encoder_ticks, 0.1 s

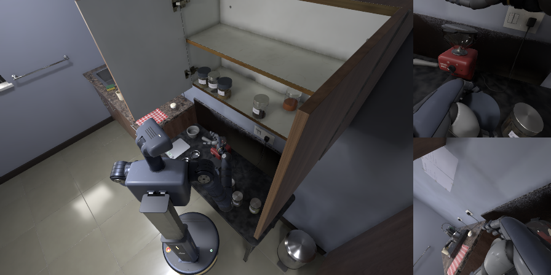R joints -12 18 11 117 -99 34 -148, 504 -212 372, 42 91 -4, 91 -42 0, 96, tips 15 -12 123, 21 104 125, 4 106 126, -13 107 122, -27 101 104. L joints 9 -1 -65 86 2 -34 67, 325 -254 145, -20 -70 -69, -96 29 -1, 74, tips 16 -3 124, 21 -91 125, 4 -94 125, -13 -93 121, -27 -90 109. Torso joints 856. Camera -476 -331 1513, 65 9 -75, 4 -100 -8
1910,2255,2169,3374,919,2436,365,96,15,-12,123,21,104,125,4,106,126,-13,107,122,-27,101,104,2152,2037,1313,3026,2070,1666,2808,74,16,-3,124,21,-91,125,4,-94,125,-13,-93,121,-27,-90,109,856

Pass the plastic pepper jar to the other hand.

1910,2255,2169,3374,917,2435,367,96,15,-13,123,20,106,125,4,106,126,-13,106,122,-28,104,102,2127,2082,1349,3144,2041,1595,2834,60,15,-32,122,20,-76,125,4,-84,124,-12,-88,122,-27,-91,109,856
